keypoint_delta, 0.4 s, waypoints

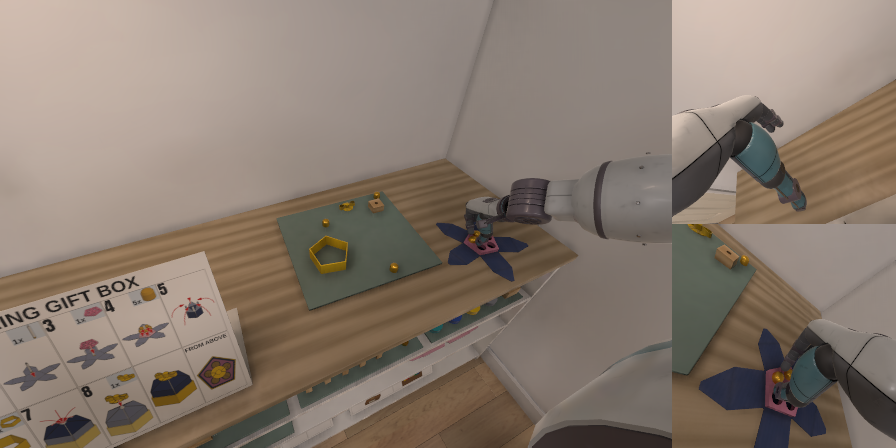R 416 604 579, 17 98 2, -14 0 99, 12, tips 21 35 153, 23 81 155, 9 54 87. L -585 267 322, 0 100 0, 41 0 -91, 119, tips 22 14 152, 30 -130 154, 6 -130 154. Base. Head -24 44. Camera 1464, 0 69 72, 100 0 0

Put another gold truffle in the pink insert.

R471462485502500500490501509t500496500i499503500m500500504 L500500500 B500500500 E500500
